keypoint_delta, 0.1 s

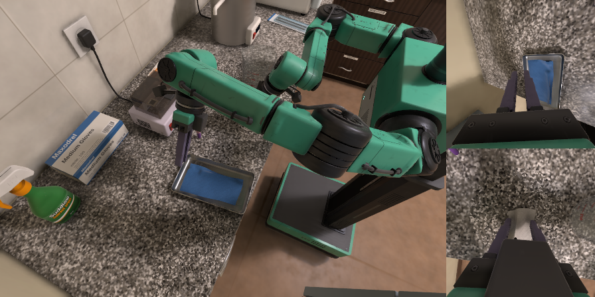R 100 610 512, -33 94 11, 33 0 94, 42. L -104 498 268, -23 86 -46, 29 51 81, 14. Camera 1485, 0 86 52, 100 0 0

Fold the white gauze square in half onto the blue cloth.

R497503496503502504500501496 L500500500
